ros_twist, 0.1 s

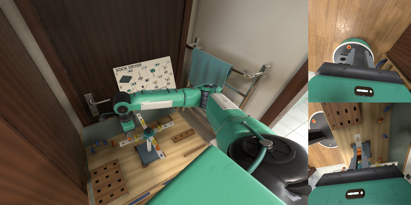R 516 -196 1090, 1 0 -100, 98 -20 1, 11. L 5 401 704, 0 0 -100, 100 3 0, 30. Base. Head -38 42. Camera 119 -52 1657, 59 -46 -66, -61 -79 0

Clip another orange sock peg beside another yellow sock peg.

right_twist: {linear: {x: 0.001, y: 0.003, z: -0.054}, angular: {x: -0.03, y: -0.03, z: 0.03}}
right_gripper: {position: 0.007}
left_twist: {linear: {x: 0.000, y: 0.000, z: 0.000}, angular: {x: 0.00, y: 0.00, z: 0.00}}
left_gripper: {position: 0.030}
cmd_vel: {linear: {x: 0.000, y: 0.000}, angular: {z: 0.00}}
head: {pan: 0.00, tilt: 0.00}
